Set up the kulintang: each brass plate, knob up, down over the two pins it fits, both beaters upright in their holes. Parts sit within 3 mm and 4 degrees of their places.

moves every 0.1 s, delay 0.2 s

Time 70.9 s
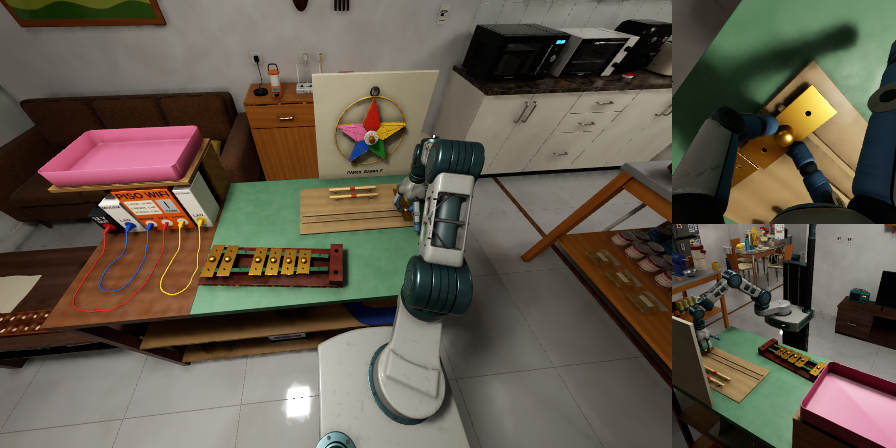C550 R573674422500600502401500490022t500480658i624500639m500521658r376500638e561574359

Rt500509495i496500503m500486493r504500503
Rt500512493i493500506m500480490r507500506
Rr507500505
Ri493500505m500481490r507500505
Ri493500505r507500505
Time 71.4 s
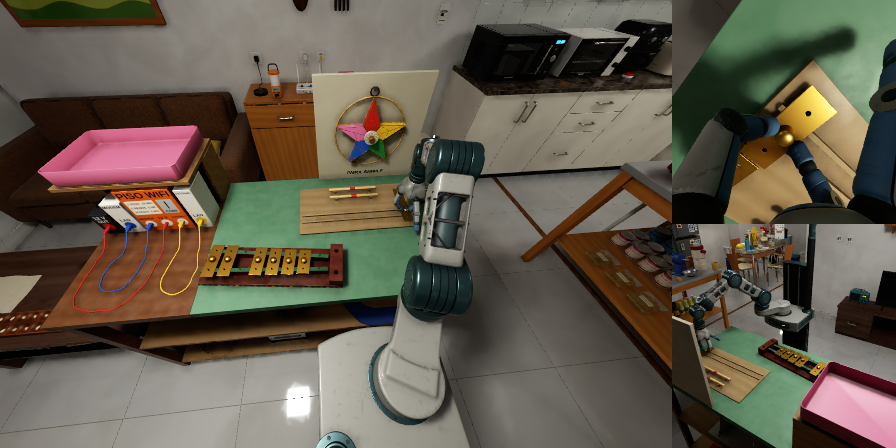C550 R573674422500600502401500490022t500480658i618500643m500521658r382500643e561574359

R500500500i493500505r507500505
R500499500i493500505r507500505
R500494500i493500505r507500504
R500486500i493500504r507500504
R499477499i494500503r508500504
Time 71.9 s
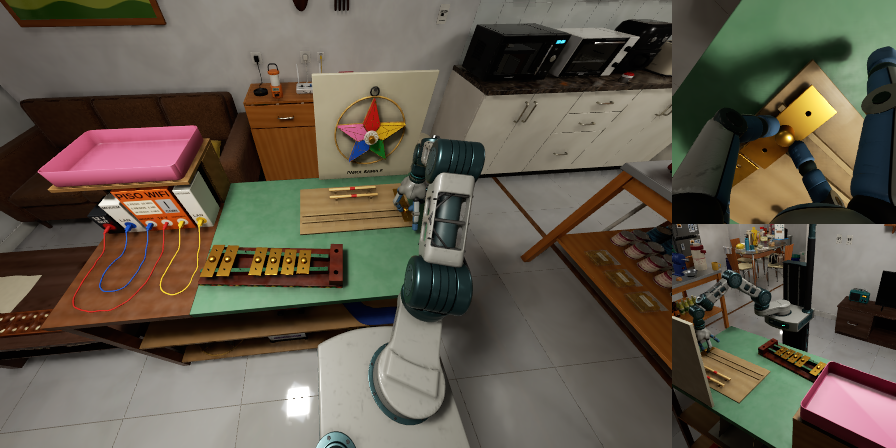C550 R573673421500600501401500490022t500480658i608500650m500521658r392500650e561574358

R495470498
R485471494i495500502r505500503
R472479488500501500500i495500503r504500502
R460489484
R454495481500501500500
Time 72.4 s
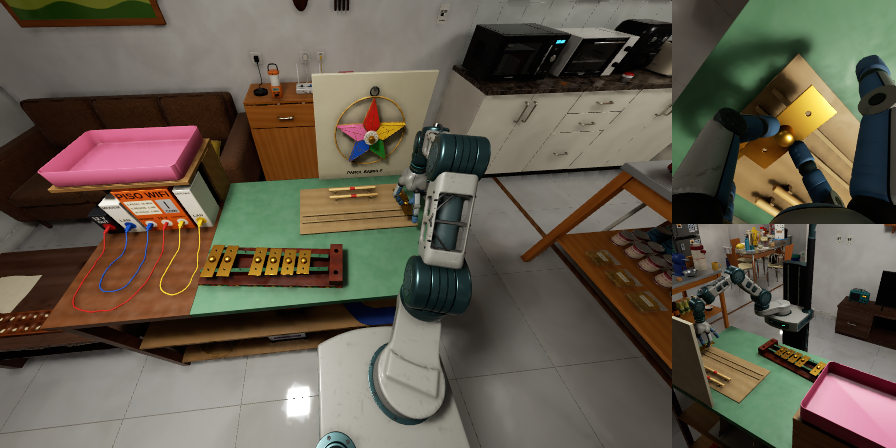C550 R567661419500600502400500491022t500480658i600500655m500521658r401500655e557566352

R452498479
R452499479499501501500
R451499480499501501500i501500499
R451499480
R451499479500501500500
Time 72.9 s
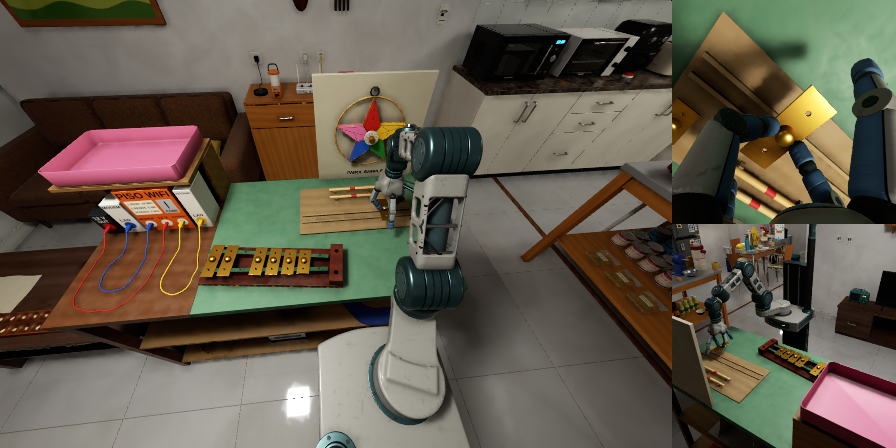C550 R541660408500600502400500493022t500480658i598500656m500521658r403500655e545559344

R452499479i499500500
R452499480500501500500
R451499480499501500500
R451499479499501500500
R451499479
